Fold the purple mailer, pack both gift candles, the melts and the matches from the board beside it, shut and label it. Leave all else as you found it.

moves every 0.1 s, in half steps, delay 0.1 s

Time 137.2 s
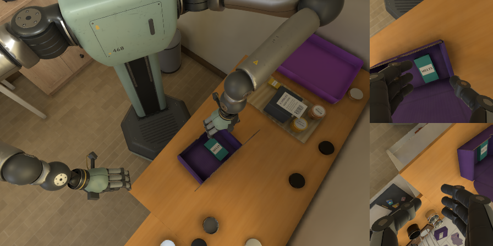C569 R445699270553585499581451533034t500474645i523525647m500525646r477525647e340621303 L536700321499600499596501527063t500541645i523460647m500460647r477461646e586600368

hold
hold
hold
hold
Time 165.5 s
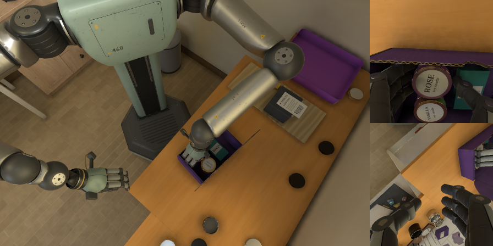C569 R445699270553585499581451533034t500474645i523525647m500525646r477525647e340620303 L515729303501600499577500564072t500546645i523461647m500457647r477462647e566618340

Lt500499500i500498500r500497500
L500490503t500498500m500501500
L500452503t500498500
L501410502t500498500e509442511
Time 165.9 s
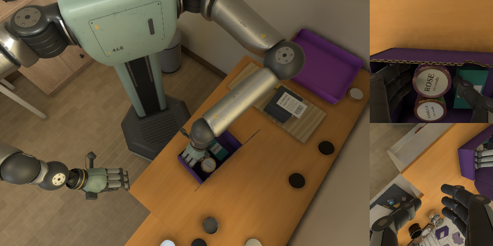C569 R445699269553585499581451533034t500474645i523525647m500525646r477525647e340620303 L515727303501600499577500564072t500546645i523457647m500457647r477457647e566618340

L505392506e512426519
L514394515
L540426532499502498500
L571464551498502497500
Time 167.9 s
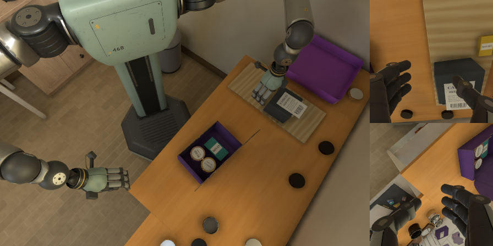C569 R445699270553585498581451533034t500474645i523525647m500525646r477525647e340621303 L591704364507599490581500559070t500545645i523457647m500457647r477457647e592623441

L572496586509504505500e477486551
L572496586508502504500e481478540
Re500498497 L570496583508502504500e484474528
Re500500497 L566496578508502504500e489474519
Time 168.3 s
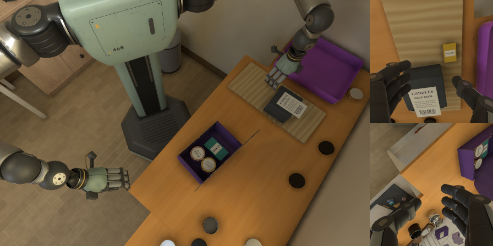C569 R445699270553585499581451533034t500474645i523525647m500525646r477525647e340621303 L607704383502600496582501557070t500545645i523457647m500457647r477457647e586621453

L540498548507502502500
L514498517
hold
hold
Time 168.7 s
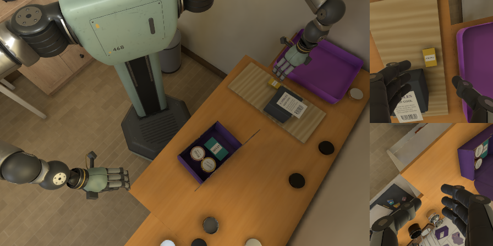C569 R445699270552585498581451533034t500474645i523525647m500525646r477525647e340621303 L615704391500600500583500556070t500545645i523457647m500457647r477457647e584618455

hold
hold
L496498501
hold
L496498501
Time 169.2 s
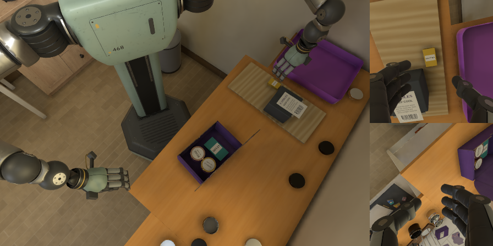C569 R445699270553585498581451533034t500474645i523525647m500525646r477525647e340621303 L615704391500600500583500556070t500545645i523457647m500457647r477457647e584618455

hold
hold
hold
L493538508500488500500t500497500i500504500m500503500r500504500e500486497
L487576513500478500500t500493500i500507500m500507500r500507500e503478495
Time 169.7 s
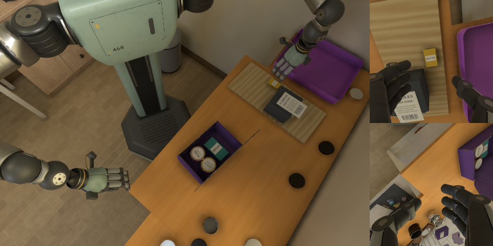C569 R445699270553585498581451533034t500474645i523525647m500525646r477525647e340621303 L614704391500600500583500556070t500545645i523457647m500457647r477457647e584618455

L489590511500482500500t500490500i500510500m500510500r500510500
L494586505499490498500t500495500i500505500m500505500r500505500
L497570502t500495500i500505500m500505500r500505500
L497548502t500498500i500501500m500501500r500501500
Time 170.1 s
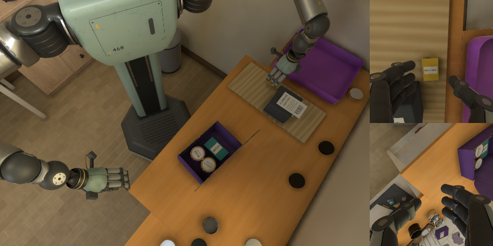C569 R445699270553585498581451533034t500474645i523525647m500525646r477525647e340621303 L612722393500600500575500566055t500538645i523465647m500465647r477465647e586616452

L497534502t500493499i500504500m500504500r500504500
L497526502t500497500i500501500m500502500r500502500
L498514501t500495499i500503499m500503499r500503499
Lt500500501i500500499m500501500r500500499
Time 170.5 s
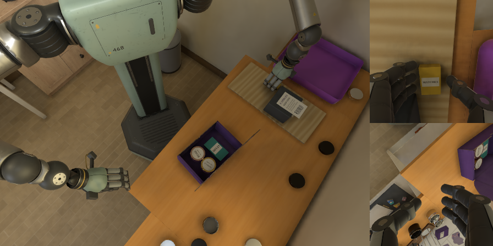C569 R445699270553585498581451533034t500474645i523525647m500525646r477525647e340621303 L612731393500600500575500566048t500534645i523468647m500468647r477468647e588617449

Lt500501500i500499500r500499500
Lt500501500m500499500
Lt500498500i500501501m500501500r500501501
Lt500495500i500505500m500505500r500504500
Lr500505500
Lt500495500i500505500r500505500
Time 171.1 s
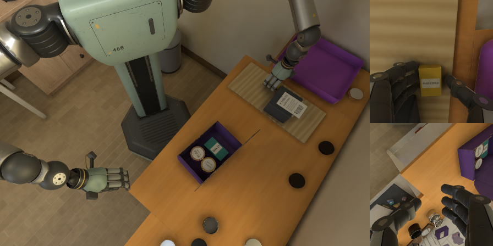C569 R445699270553585498581451533034t500474645i523525647m500525646r477525647e340621303 L612731393500600500575500566044t500532645i523469647m500470646r477469647e588617449

Lt500495500i500505500m500504500r500505500
Lt500495500i500505500m500504500r500505500
Lt500495500i500505500m500504500r500505500
Lt500500499i500499500m500501500r500505500
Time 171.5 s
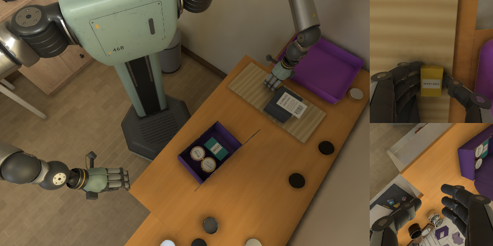C569 R445699270553585498581451533034t500474645i523525647m500525646r477525647e340621303 L612731393500600500575500566034t500527645i523474647m500475646r477474646e588617449

Lt500501500i500499500m500499500r500505500
Lt500497499i500502500m500501500r500500499
Lt500492498i500504499m500503499r500500499
Lt500489497i500506499m500505499r500502499
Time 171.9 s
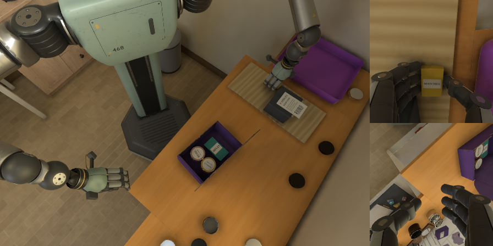C569 R445699270553585498581451533034t500474645i523525647m500525646r477525647e340621303 L612731393500600500575500566035t500528645i523475647m500475647r477477647e588617449

L500496503r500504500
L500476503r500505499
L498450501t500492498m500505499
L497420500
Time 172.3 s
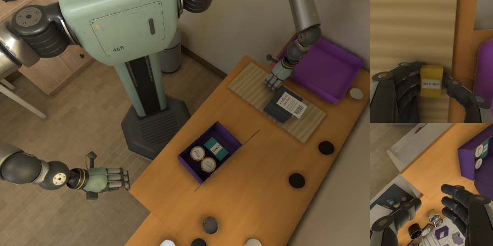C569 R445699270552585498581451533034t500474645i523525647m500525646r477525647e340621303 L612730393500600500575500566032t500525644i523475647m500476647r477476647e588617450

L495402497r500504499
L482406481497500500500
L466422460496502498500e498484501
L449452438493506495500e510486480
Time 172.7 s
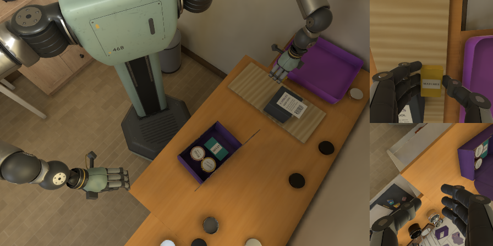C569 R445699270553585498581451533034t500474645i523525647m500525646r477525647e340621303 L611711391501600499575500566032t500526645i523475647m500476646r477477646e584614456

L437484423492508493500e518502468
L433498418492508493500
L431500419491508495500
L430498417491508495500
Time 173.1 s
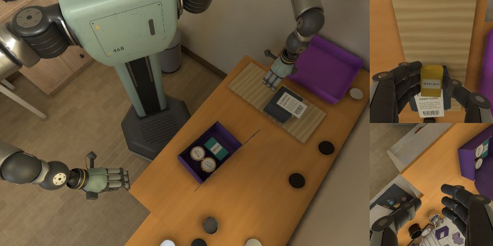C569 R445699270553585498581451533034t500474645i523525647m500525646r477525647e340621303 L599705375505600494578500562032t500526645i523475647m500476646r477477646e587614450

L430498420492506493500
L427498420495506497500
L427498423
L426498426e525528389
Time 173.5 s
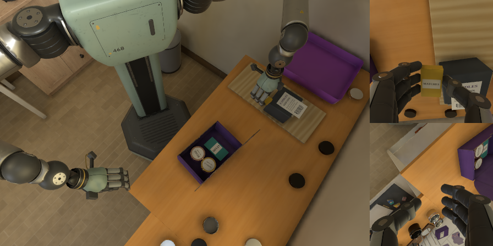C569 R445699270553585498581451533034t500474645i523525647m500525646r477525647e340621303 L584705357509599488581500558032t500526645i523475647m500476646r477477646e594620435

L426498426501500502500e519512381
L423496428502498503500e509496369
L422496429505496503500e501482365
L421494432507494505500e491470365
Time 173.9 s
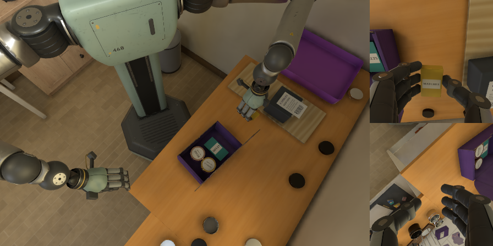C569 R445699270552585499581451533034t500474645i523525647m500525646r477525647e340621303 L568705340507599489581501558032t500526645i523475647m500476646r477477646e598623410

Re502498496 L420494430508494507500e478460368
L419496429508494507500e467450371
L422494429508496507500e456448379
L423494431507496505500e444444386
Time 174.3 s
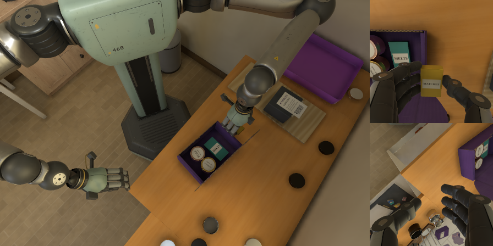C569 R445699270552585498581451533034t500474645i523525647m500525646r477525647e340620303 L550704325504600495579500562032t500526645i523475647m500476646r477477646e594614381

L425496434507494505500e437446397
L451494457e454464435
L482496486e483488478
hold
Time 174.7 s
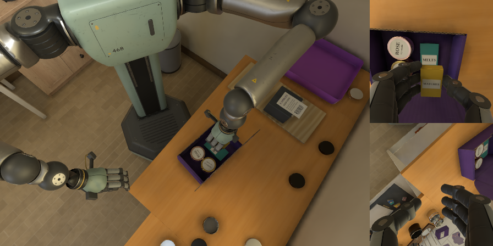C569 R444699269553585499581451533034t500474645i523525647m500525646r477525647e340621303 L536703311501600500577499564032t500526645i523475647m500476646r477477646e583603361

hold
hold
hold
hold
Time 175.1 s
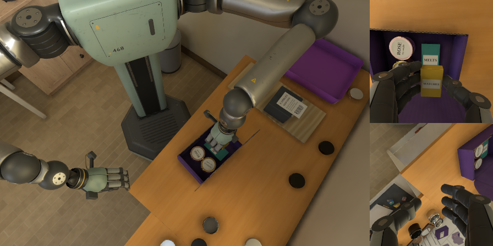C569 R445699270553585498581451533034t500474645i523525647m500525646r477525647e340621303 L536703311500600499577500564032t500526645i523475647m500476646r477477646e583603361

L502500503
hold
hold
hold
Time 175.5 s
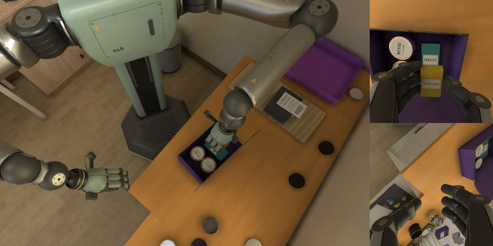C569 R445699269553585499581451533034t500474645i523525647m500525646r477525647e340621303 L536704311500600499577500564032t500526645i523475647m500476646r477477646e583603361

hold
hold
L499498498 B500500502
L496498495500502500500 B499499505
L493498491500504500500 B498499508
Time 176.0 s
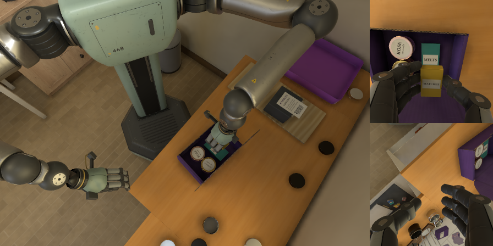C569 R445699270553585499580451533034t500474645i523525647m500525646r477525647e340621303 L536703311500600499577500564032t500526645i523475647m500476646r477477646e583603361

L490498487500504500500 B498499510
L488498484500504500500 B498499512
L486500483500506500500 B498499514
L486500478500508500500 B497498516
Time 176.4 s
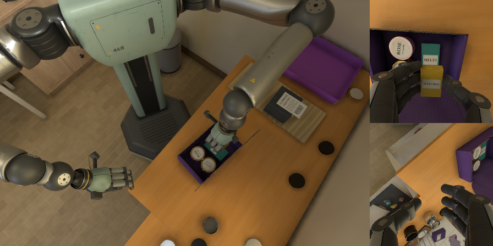C569 R449699270553585500579451536034t500474645i523525647m500525646r477525647e343621300 L536703311500600500577500564032t500526645i523475647m500476646r477477646e581603362

L484498477498508501500 B497498518
L480498475498508501500 B497498519
L479498473500508500500 B497498521
L479498470500508500500 B496498522
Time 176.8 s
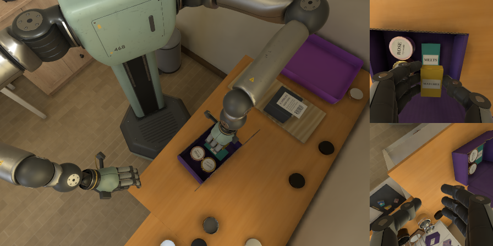C569 R455699271553585503577451540034t500474645i523525647m500525646r477525647e347621295 L536704311500600500577500564032t500526645i523475647m500476646r477477646e578604365

L478498469500508500500 B496498523
L477498470499510498500 B496498523
L477498470499510498500e470494465 B496497524
L477498470498510501500 B496497524
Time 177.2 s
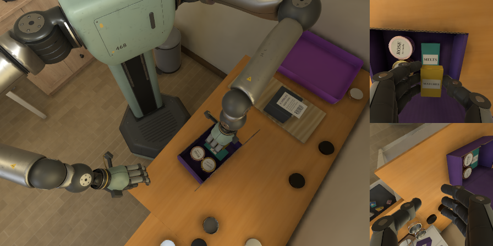C569 R462699273552585507574451545034t500474645i523525647m500525646r477525647e353621290 L536703311500600500577500564032t500526645i523475647m500476646r477477646e574604368

L478498469498510501500 B496498523
L479500470500508500500 B496498522
L482500474500508500500 B496498521
L480498475498508501500 B496498520
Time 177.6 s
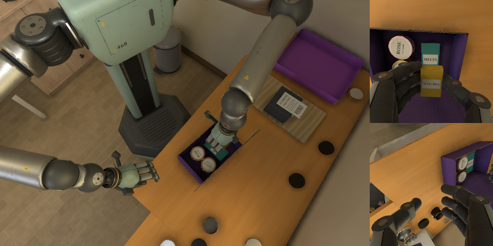C569 R470699275552585511571451550034t500474645i523525647m500525646r477525647e360621285 L536704311500600500577500564032t500526645i523475647m500476646r477477646e569603371

L481498476498508501500 B497498519
L483498478499506498500 B497498517
L485498481499506498500 B497498515
L488498484500506500500 B498499513
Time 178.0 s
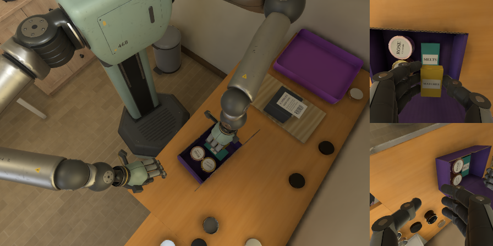C569 R475699278551585513568451554034t500474645i523525647m500525646r477525647e365621281 L536704311500600500577500564032t500526645i523475647m500476646r477477646e566604373

L490498487 B498499512
L493498491500502500500 B499499509
L495498494500502500500 B499499506
L496498498 B499500503
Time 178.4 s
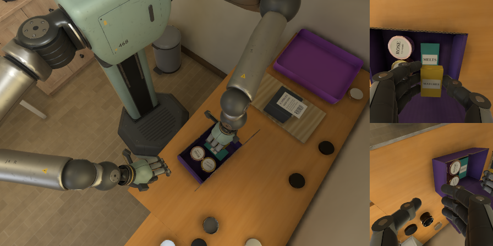C569 R479699279550585515566451556034t500474645i523525647m500525646r477525647e369621278 L536703311500600500576500565032t500526645i523475647m500476646r477477646e563604375

hold
hold
Lt500493499i500506498
hold
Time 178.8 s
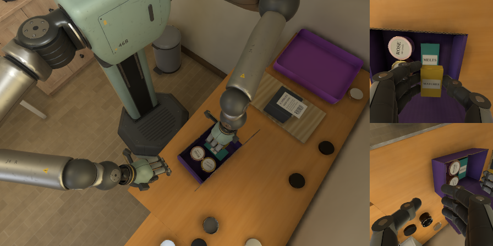C569 R479699279550585515566451556034t500474645i523525647m500525646r477525647e369621278 L536703311500600500576500565032t500526645i523475647m500476646r477477646e563604375

hold
hold
L499534506
L499572506
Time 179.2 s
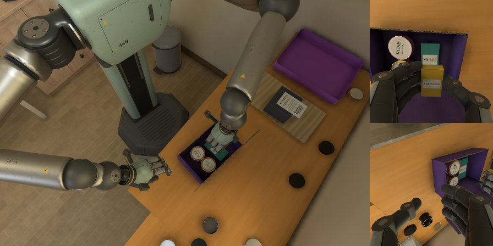C569 R479699279550585515566451556034t500474645i523525647m500525646r477525647e369621278 L536704311500600500576500565032t500526645i523476646m500476646r477477646e563604375

L501588507
L502582503
L501566504
L500544503
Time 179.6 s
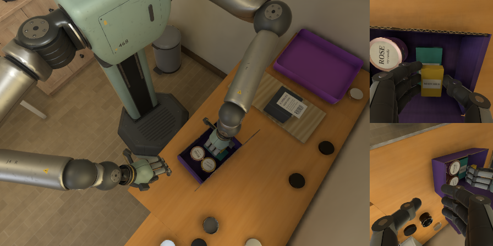C569 R479699279550585515566451556034t500474645i523525647m500525646r477525647e369621278 L536722312500600500576500565032t500526645i523476646m500477646r477477646e562615373

L500528503e493514491
L500520503
L501510504
hold
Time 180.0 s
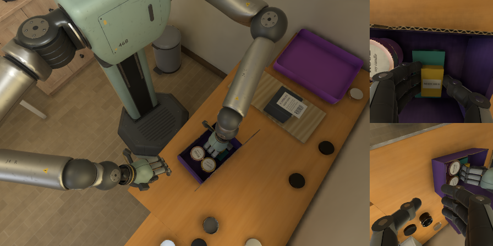C569 R479699279550585515566451556034t500474645i523525647m500525646r477525647e369621278 L536729312500600500576500565032t500526645i523476646m500477646r477477646e561619371

hold
Rt500498500i500502500m500501500r500502500 Lt500493498i500503499m500503499r500502499
Rt500495500i500505500m500505500r500505500 Lt500498500i500501500m500501500r500501500
Rt500495500i500505500r500505500 Lt500501500i500499500m500499500r500499500
Rt500496500m500504500
L500502503t500501500i500499500m500499500r500499500
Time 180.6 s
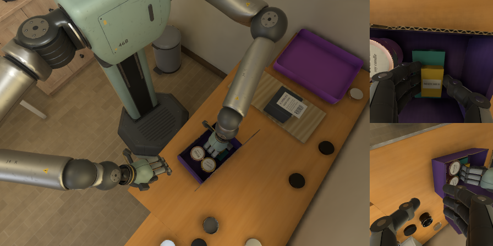C569 R479699279550585515566451556041t500470645i523529647m500529646r477529647e369621278 L536728312500600500576500565033t500527645i523476646m500476646r477477646e561619371

Lt500501500i500499500m500498500r500498500
Lt500503500i500496500m500496500r500496500
Lt500504499i500495500m500495500r500495500
Li500495500m500494500r500495500
Lt500502500i500495501m500495501r500495501
L500492503m500496501
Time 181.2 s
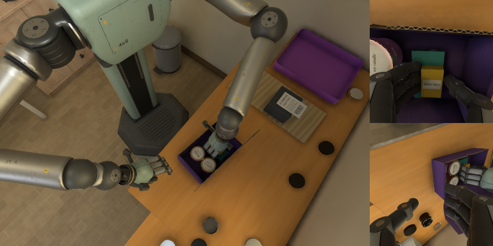C569 R479699279550585515566451556044t500468645i523530647m500530646r477530647e369621278 L536729312500600500576500565040t500531645i523473646m500473646r477474646e561619371

L500454503
L498410501t500499500i500500501m500499500r500499500
L500388503i500501500m500501500r500501500
R500496503501502502500 L501386504501498502500i500502500e504434515
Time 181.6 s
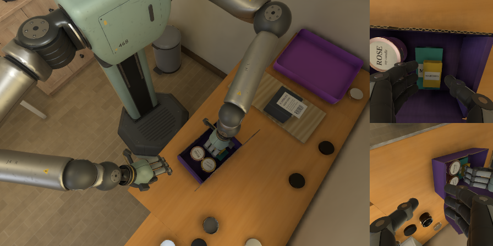C569 R479699279550585515566451556044t500468645i523530647m500530646r477530647e369621278 L536719311500600500576500565045t500532645i523469647m500469647r477470647e562614373

R508494497511508504500 L501392504501490507500e505438519
R517492489522516506500 L502404506501480512500m500501500e506444523
R519492485526522507500 L505426506501472517500e510458525
R519492485526522507500 L505444506503468520500e517480528
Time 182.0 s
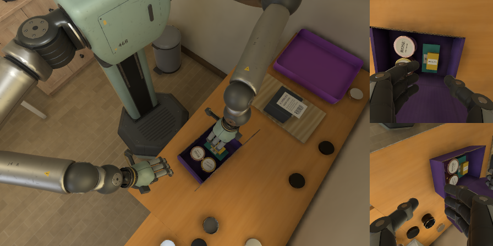C569 R480698278549585519571448548045t500468645i523530647m500530646r477530647e372621277 L536696312496600500571503570043t500531645i523471647m500470647r477471646e564600378

R519492485526522507500 L503454508502468522500e519494528
R519492488527520509500 L505458509502468522500
R519490488526520507500 L505458509502468522500
R517490486526522507500 L503458508503466520500
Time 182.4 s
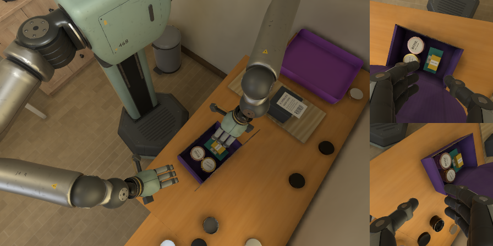C569 R485697275548583528580446525045t500468645i523530647m500530646r477530647e378621274 L537685313481598498551512585043t500531645i523471647m500471647r477471646e569597385

R517492486527522509500 L502460509502466519500
R517494486526520507500 L502460509500468520500
R517492486526520507500 L505460509502468522500
R517490486526522507500 L506460511502468522500
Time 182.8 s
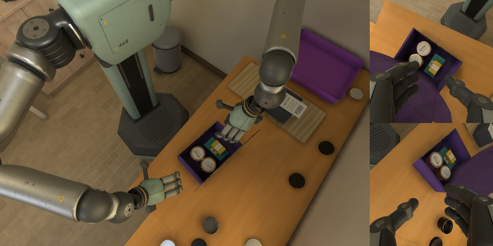C569 R489695271548580537586448500045t500468645i523530647m500530646r477530647e384622272 L537677314467594492526517595043t500531645i523471647m500471647r477471646e574599393

R517492486526522507500 L505462509500468520500
R516494488526520507500 L508464507502468519500
R517492486526520507500 L514466505503468520500
R517490486526522507500 L517472502502468522500
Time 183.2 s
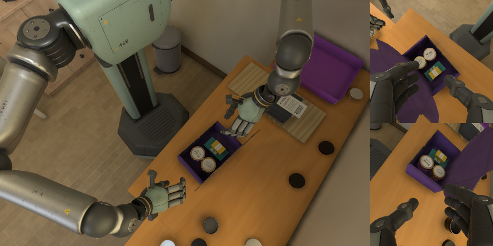C569 R492694268550574545587456476045t500468645i523530647m500530646r477530647e389623271 L538668315456588484500518598043t500531645i523471647m500471647r477471646e578601402

R517492486527522509500 L523478500500468520500
R517492486526522507500 L530482499500468520500e512520531
R519492488526520507500 L536488494500468520500e511518530
R516494488526522507500 L542494492500468520500
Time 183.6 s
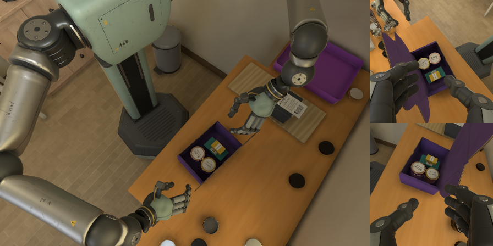C569 R497692265553568551583469455045t500468645i523530647m500530646r477530647e394625270 L543663314448581473474514595043t500531645i523471647m500471647r477471646e582606410

R519494488526522507500 L547498489500468520500
R519494488526522507500 L549502487502466522500
R521496491526520507500 L546504484500468520500
R525500496526520507500 L540510484502468519500
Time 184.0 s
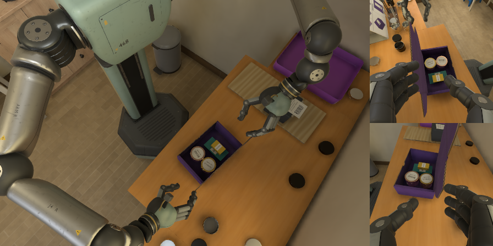C569 R501691262558561554576485437045t500468645i523530647m500530646r477530647e399628270 L553662311444573461449507586043t500531645i523471647m500471647r477471646e584611416

R533510510522516506500 L514524476501476514500
R537522522514512505500 L488540469501486507500
R539530530507508502500e521522501 L470544465500494503500
R536528533e521520501 L464540467
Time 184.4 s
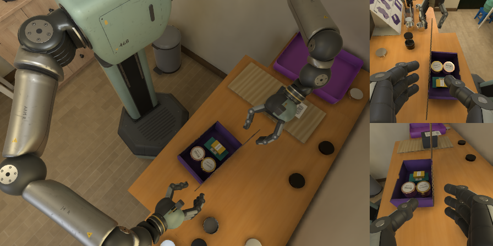C569 R508693263561555556568499427045t500468645i523530647m500530646r477530647e404634270 L557668306444568452435500576043t500531645i523471647m500471647r477471646e584618417

R522518521 L476524483
R507504509 L490508497
R498498504
hold
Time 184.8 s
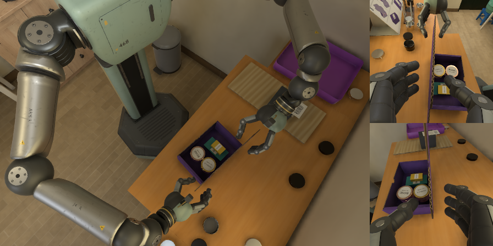C569 R513698267562554556567500426045t500468645i523530647m500530646r477530647e406636271 L553674301444567451434500575043t500531645i523471647m500471647r477471646e583622413

hold
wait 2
R498498501
hold
hold
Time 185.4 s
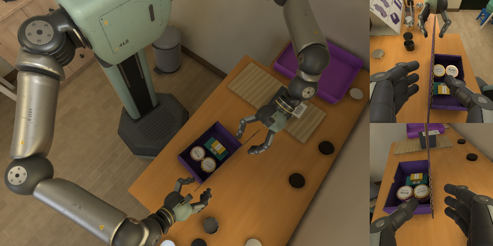C569 R513698267562555556567500426045t500468645i523530647m500530646r477530647e405636271 L553674301444567451434500575043t500531645i523471647m500471647r477471646e583622413

hold
Rt500504500i500496500m500497500r500497500 Lt500496500i500504500m500503500r500503500
Rt500505500i500494500m500495500r500495500 Lt500495500i500506500m500505500r500505500
Rt500505500r500495500 Lt500495500
Rt500505500i500494500m500495500r500495500 Lt500495500i500506500m500505500r500505500
Rt500505500i500494500m500495500r500495500 Lt500495500i500506500m500505500r500505500
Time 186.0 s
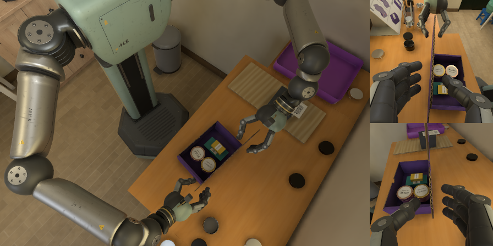C569 R513698267562555556567500426036t500473645i523525647m500526646r477526647e405636271 L553674301444567451434500575034t500527645i523476647m500475646r477476646e583622413

Rt500505500i500494500m500495500r500495500 Lt500495500i500506500m500505500r500505500
Rt500505500i500494500m500495500r500495500 Lt500495500i500506500m500505500r500505500
Rt500505500i500494500m500495500r500495500 Lt500495500i500506500m500505500r500505500
Rt500505500i500494500m500495500r500495500 Lt500495500i500506500m500505500r500505500
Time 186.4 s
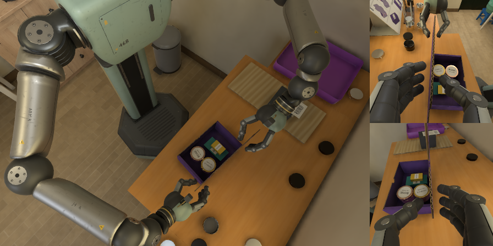C569 R513698267562555556567500426025t500478645i523518647m500520646r477520647e405636271 L553674301444567451434500575023t500522645i523483647m500481646r477481646e583622413

Rt500505500i500494500m500495500r500495500 Lt500495500i500506500m500505500r500505500
Rt500505500i500494500m500495500r500495500 Lt500495500i500506500m500505500r500505500
Rt500505500i500494500m500495500r500495500 Lt500495500i500506500m500505500r500505500
Rt500505500i500494500m500495500r500495500 Lt500495500i500506500m500505500r500505500
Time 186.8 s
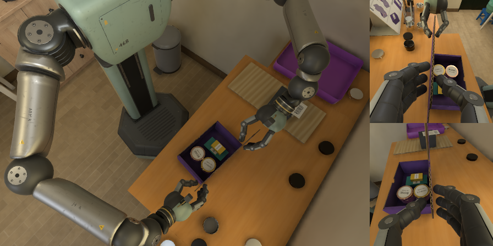C569 R513698267562555556567500426014t500483645i523511647m500515646r477515647e405636271 L553674301444567451434500575012t500516645i523490647m500486647r477487647e583622413

Rt500505500i500494500m500495500r500495500 Lt500495500i500505500m500505500r500505500
Rt500505500i500495499m500495500r500495500 Lt500495500m500505500r500505500
Rt500505500i500499499m500495500r500495500 Lt500499500m500505500r500505500
Rt500503500m500495500r500495500 Lt500496498i500504498m500502499r500501499
